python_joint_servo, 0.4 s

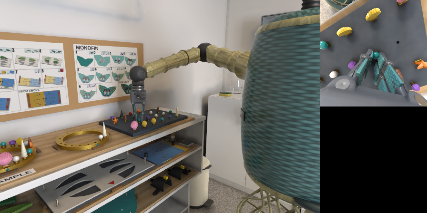R joints 118 63 55 116 97 75 -56, 648 -342 870, 0 0 -100, 96 26 0, 16. Torso joints 567. Base. Camera 332 661 1162, 19 -96 -21, -98 -20 0
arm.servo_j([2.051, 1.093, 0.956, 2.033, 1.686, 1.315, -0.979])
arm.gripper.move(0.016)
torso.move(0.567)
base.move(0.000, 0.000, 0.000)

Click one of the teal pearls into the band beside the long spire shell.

arm.servo_j([2.083, 1.062, 0.979, 2.022, 1.733, 1.346, -0.985])
arm.gripper.move(0.000)
